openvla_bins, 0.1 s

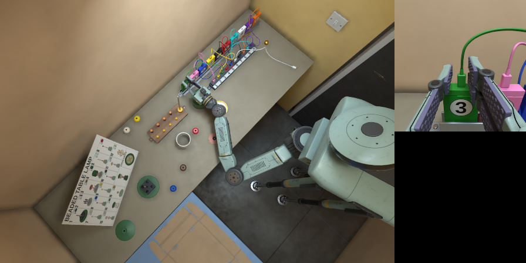R -58 -278 1406, -72 -67 17, 70 -70 16, 24. Base. Camera 1440, 1 -23 -97

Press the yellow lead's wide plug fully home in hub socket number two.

132 131 126 128 128 128 51 128 128 128
